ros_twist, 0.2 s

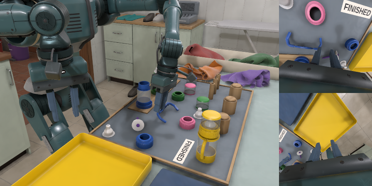R 381 -384 1015, -1 0 -100, -56 -83 0, 34. L 461 -33 879, -10 -16 -98, -6 -98 16, 28. Base. Camera 755 -716 1291, -43 79 -43, 88 48 0

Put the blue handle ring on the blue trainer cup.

right_twist: {linear: {x: 0.000, y: 0.000, z: 0.000}, angular: {x: 0.00, y: 0.00, z: 0.00}}
right_gripper: {position: 0.034}
left_twist: {linear: {x: -0.015, y: 0.030, z: -0.004}, angular: {x: 0.44, y: -0.49, z: 0.00}}
left_gripper: {position: 0.028}
cmd_vel: {linear: {x: 0.000, y: 0.000}, angular: {z: 0.00}}
